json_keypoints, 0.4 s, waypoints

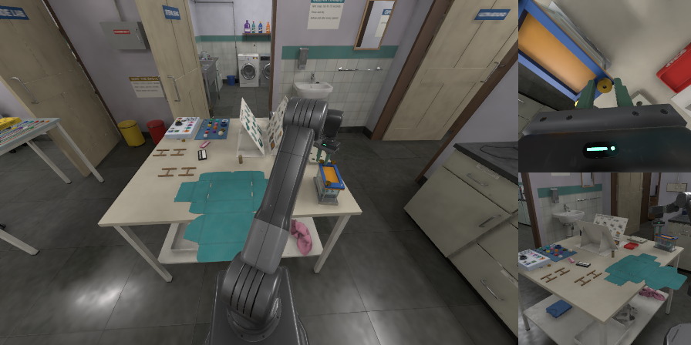R 615 -382 143, 0 0 -100, 74 67 0, 33. Base. Head -4 40. Camera -83 -8 674, 76 -5 -65, -7 -100 0
{"arm": {"points": [615.5, -381.5, 263.5, 595.7, -399.1, 143.5, 634.7, -363.9, 143.4]}, "base": [0.0, 0.0, 0.000], "head": [-0.070, 0.700]}

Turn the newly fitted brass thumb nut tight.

{"arm": {"points": [614.7, -381.8, 263.4, 607.6, -388.4, 143.4, 622.5, -375.1, 143.5]}, "base": [0.0, -0.2, 0.000], "head": [-0.068, 0.699]}
